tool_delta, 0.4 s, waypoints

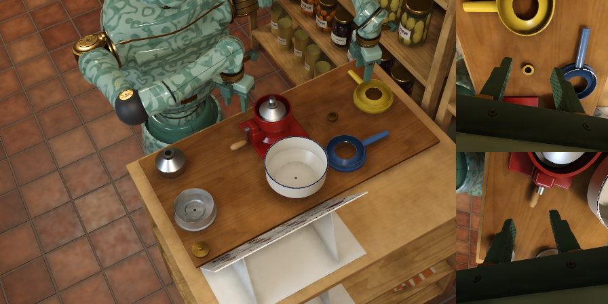R -88 1328 1133, 1 100 0, 85 -2 -52, 46. L 292 1339 1247, 0 100 0, 24 0 -97, 52. Base. Camera 1533, -7 81 59, 100 8 0

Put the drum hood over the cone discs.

R389413539501500500510 L500500500500500500500 B500500500
